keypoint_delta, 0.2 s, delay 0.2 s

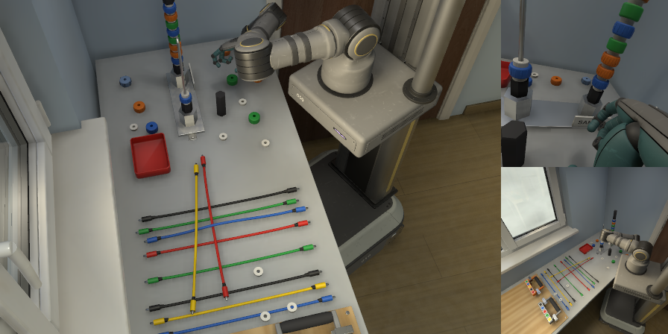R -69 1242 1206, -16 90 -41, -93 0 36, 30, tips 13 10 91, 13 68 92, 5 37 62. Base. Camera 1344, 0 82 57, 100 0 0

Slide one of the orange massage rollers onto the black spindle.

R580539562502500497494499501t500500500i500500500m500500500 B500500500
